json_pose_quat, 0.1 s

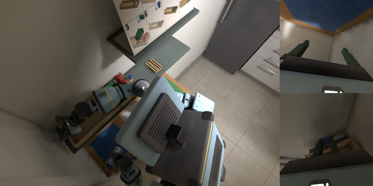R 681 167 1143, 48 67 -56, 82 -58 1, 23. L 501 139 856, 80 -17 -57, 20 98 -1, 110. Base. Camera 203 163 1978, 19 -40 -90, -93 -36 -4
{"right": {"position": [0.681, 0.167, 1.143], "rotation": [0.212, -0.785, -0.408, -0.416], "gripper": 0.023}, "left": {"position": [0.501, 0.139, 0.856], "rotation": [0.461, 0.089, 0.882, -0.050], "gripper": 0.110}, "base": [0.000, 0.000, 0.000]}

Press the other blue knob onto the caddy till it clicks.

{"right": {"position": [0.681, 0.168, 1.137], "rotation": [0.211, -0.789, -0.404, -0.413], "gripper": 0.000}, "left": {"position": [0.501, 0.140, 0.856], "rotation": [0.460, 0.088, 0.882, -0.050]}}
